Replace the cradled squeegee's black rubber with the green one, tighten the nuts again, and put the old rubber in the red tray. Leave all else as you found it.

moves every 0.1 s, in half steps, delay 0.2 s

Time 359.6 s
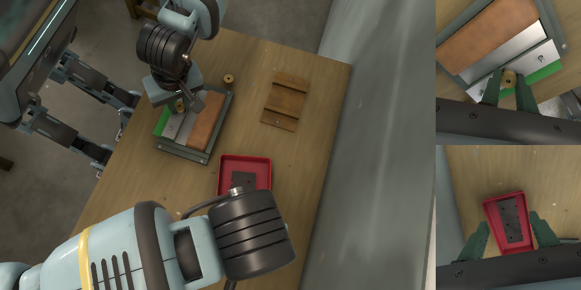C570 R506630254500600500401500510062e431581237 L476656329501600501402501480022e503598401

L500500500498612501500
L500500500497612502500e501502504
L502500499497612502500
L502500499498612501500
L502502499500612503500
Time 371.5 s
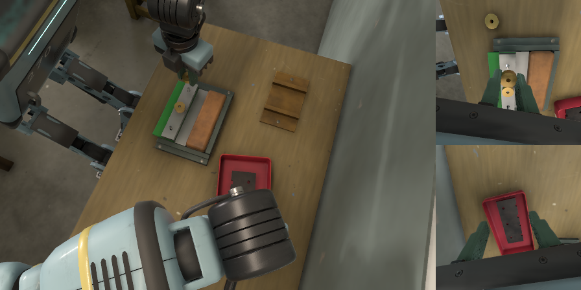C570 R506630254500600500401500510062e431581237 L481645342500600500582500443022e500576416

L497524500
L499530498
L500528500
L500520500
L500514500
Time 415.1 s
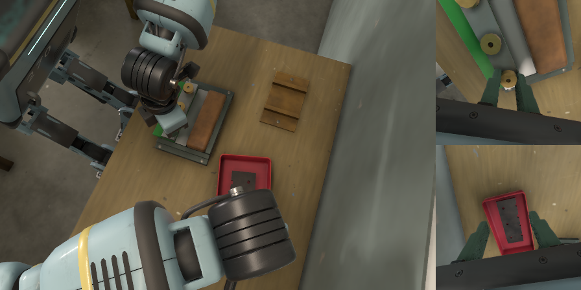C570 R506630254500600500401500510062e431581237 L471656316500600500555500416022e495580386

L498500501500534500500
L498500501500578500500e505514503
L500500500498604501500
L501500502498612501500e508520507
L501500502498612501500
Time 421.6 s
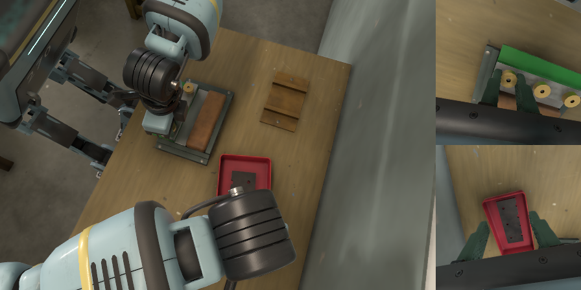C570 R506630254500600500401500510062e431581237 L471656316500600501523500597022e499594388

L500500500500506500517
hold
hold
hold
hold
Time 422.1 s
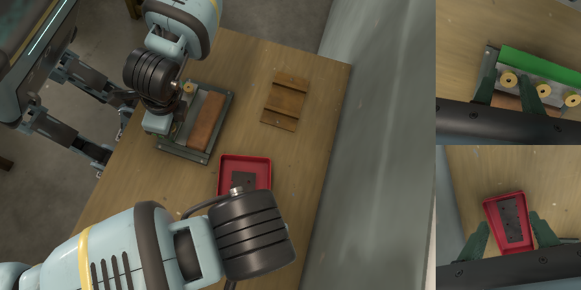C570 R506630254500600500401500510062e431581237 L471656316500600501525500597039e499594388

L500486500
L500464500500502500521
L501436504
L499412511
L499410518e499450524
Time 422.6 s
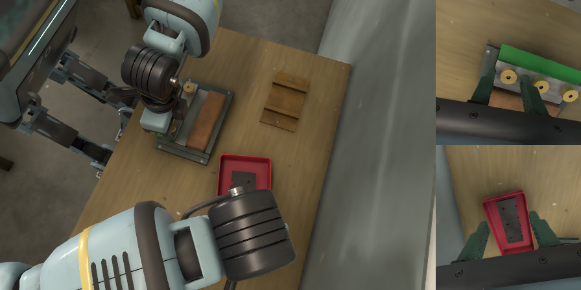C570 R506630254500600500401500510062e431581237 L471651316500600501526500596049e499591389

L499422524e497454522
L498442520500498500500e498466520
L500462513
L501480507500500500500
hold
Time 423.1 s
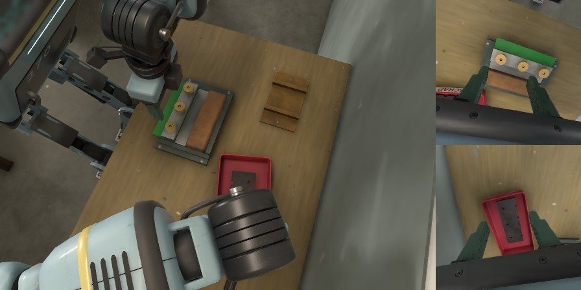C570 R506630254500600500401500510062e431581237 L471631321500600500526500597060e498580394

hold
hold
hold
hold
hold
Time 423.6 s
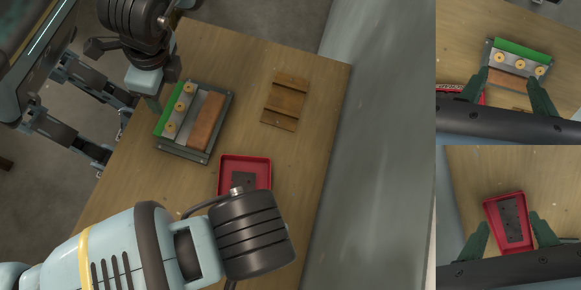C570 R506630254500600500401500510062e431581237 L471629322500600500526500597060e498580394

hold
hold
hold
hold
hold
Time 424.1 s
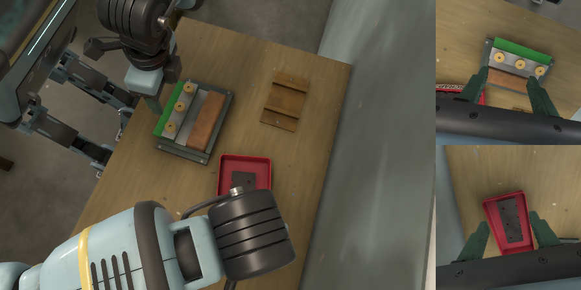C570 R506630254500600500401500510062e431581237 L471629322500600500526500597060e498580394

done
